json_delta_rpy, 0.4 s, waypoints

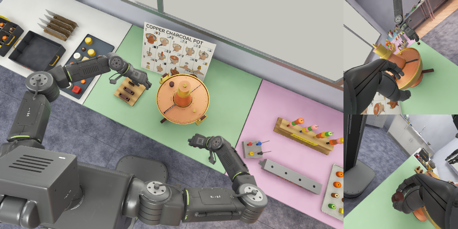R 325 -338 135, 0 0 -100, 14 99 0, 20, tips 12 23 104, 20 56 105, 5 56 104, -8 34 49, -18 34 44. L 542 -10 263, -1 -9 -100, 8 99 -9, 37, tips 13 -15 104, 20 -64 105, 6 -65 105, -8 -33 55, -18 -33 50. Base. Camera 173 -245 1228, 26 6 -96, 22 -98 0

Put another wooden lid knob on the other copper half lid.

{"right": {"position": {"x": 59.4, "y": 55.1, "z": 71.2}, "rotation": {"roll": 0.3, "pitch": 0.2, "yaw": 0.0}, "grip": 0.06, "thumb": {"thumb_x": 2.0, "thumb_y": 13.0, "thumb_z": -3.0}, "index": {"index_x": -0.9, "index_y": -7.3, "index_z": -1.7}, "middle": {"middle_x": 0.0, "middle_y": -4.4, "middle_z": -1.5}, "ring": {"ring_x": 0.0, "ring_y": 0.5, "ring_z": -1.1}, "little": {"little_x": 0.2, "little_y": 0.3, "little_z": -1.2}}, "left": {"position": {"x": -0.1, "y": -0.2, "z": 0.1}, "rotation": {"roll": 0.0, "pitch": -0.1, "yaw": 0.0}, "thumb": {"thumb_x": 0.1, "thumb_y": 0.1, "thumb_z": 0.0}, "index": {"index_x": 0.0, "index_y": 0.2, "index_z": 0.0}, "middle": {"middle_x": 0.0, "middle_y": -0.1, "middle_z": 0.0}, "ring": {"ring_x": 0.0, "ring_y": 0.1, "ring_z": -0.1}, "little": {"little_x": 0.1, "little_y": 0.0, "little_z": 0.1}}}
